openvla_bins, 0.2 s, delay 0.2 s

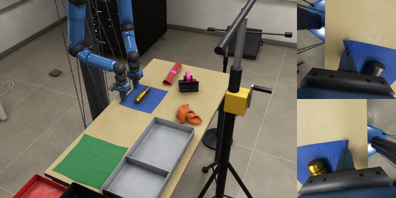R -157 1 1922, 5 80 60, -88 -24 40, 2. L -83 -86 2029, 5 80 60, 89 24 -39, 2. Base. Camera 1165, -6 -80 -60

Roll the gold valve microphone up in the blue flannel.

130 121 122 129 126 130 0 129 121 121 129 126 130 0 128 128 128
